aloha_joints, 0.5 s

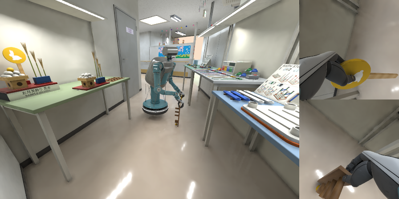R joints 33 17 -53 88 -7 -55 48, 485 -73 333, -10 -1 -99, 97 20 -10, 6, tips 14 32 124, 21 53 125, 5 55 125. L joints 1 27 -31 105 -40 -67 55, 372 312 347, -9 46 -88, -99 -16 2, 3, tips 14 -35 124, 19 -53 126, 3 -54 125. Torso joints 20. Base. Camera 955 -1530 1036, -54 76 -37, 82 57 -1
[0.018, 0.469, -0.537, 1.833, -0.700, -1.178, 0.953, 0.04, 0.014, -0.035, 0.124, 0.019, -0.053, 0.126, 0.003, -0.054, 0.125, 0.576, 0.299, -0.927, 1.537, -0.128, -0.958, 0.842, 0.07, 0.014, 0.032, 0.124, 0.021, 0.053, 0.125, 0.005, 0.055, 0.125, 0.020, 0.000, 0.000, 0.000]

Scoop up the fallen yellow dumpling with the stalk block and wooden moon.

[0.017, 0.469, -0.537, 1.833, -0.700, -1.179, 0.953, 0.00, 0.015, -0.059, 0.115, 0.019, -0.036, 0.119, 0.004, -0.048, 0.122, 0.595, 0.303, -0.919, 1.581, -0.098, -1.009, 0.818, 0.00, 0.020, 0.063, 0.111, 0.019, 0.031, 0.113, 0.005, 0.048, 0.121, 0.020, 0.000, 0.000, 0.000]
